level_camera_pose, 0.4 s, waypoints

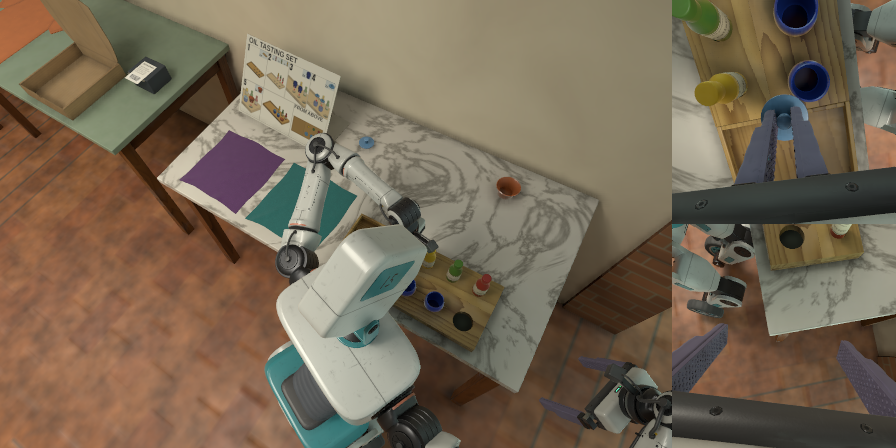R 454 1026 144, -26 91 33, 78 0 63, 128. L 130 1125 493, 9 99 -5, -60 1 -80, 17. Base. Camera 1246, -6 87 48, 100 6 0
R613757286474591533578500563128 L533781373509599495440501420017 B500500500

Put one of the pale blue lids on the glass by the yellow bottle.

L533781368509599494436501423010
